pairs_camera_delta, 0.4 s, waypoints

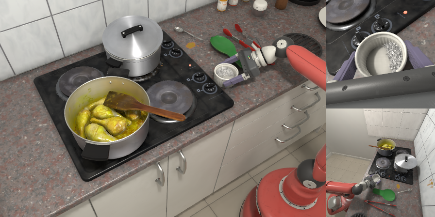R 232 -131 1195, -85 38 38, -6 -78 63, 89. Camera 1785, 0 -63 -78

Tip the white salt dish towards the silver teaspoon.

position x=+0 y=+3 z=+3 rotation rx=+0.1 ry=+0.0 rz=+0.0 grip=-10
